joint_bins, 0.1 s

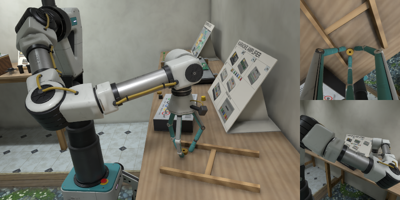R joints 44 53 -36 90 -118 100 5, 533 -345 12, 0 0 -100, -96 -28 0, 33, tips 0 -23 199, 20 12 199, -20 12 199. Torso joints 337. Base. Camera 549 -999 471, -16 91 -38, 99 13 -9

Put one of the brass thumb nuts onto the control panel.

128 128 128 128 128 128 128 40 128 132 128 125 126 128 131 126 128 128 128 128 128
